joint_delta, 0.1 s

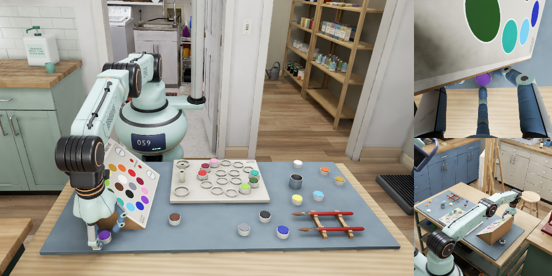R joints 4 69 29 1 84 -61, 654 -41 38, -15 1 -99, 53 84 -7, 44, tips 0 -30 147, 26 15 147, -26 15 147. Torso joints 285. Base. Camera 1221 167 591, -89 7 -45, 6 100 3

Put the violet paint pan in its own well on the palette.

R500503501500496500480t500509500i493496500m508496500 B500500500
